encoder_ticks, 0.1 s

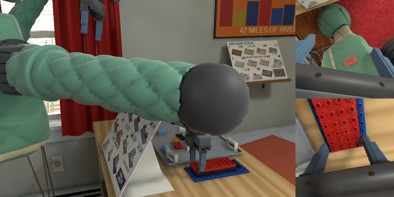R joints 92 74 -113 122 -101 72 70, 605 -405 847, 0 0 -100, -34 -94 0, 66. L joints 142 23 -99 127 149 -65 41, 364 -90 1310, -21 -15 -97, -72 -65 26, 110. Torso joints 673. Base. Camera -42 -1020 1336, 55 79 -27, 82 -58 -2
3096,2888,767,3440,894,2862,2845,66,3667,2307,925,3498,3745,1305,2520,110,673,0,0,2048

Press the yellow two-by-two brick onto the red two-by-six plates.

3103,2886,776,3444,903,2876,2836,41,3667,2307,925,3498,3745,1305,2520,110,673,0,0,2048
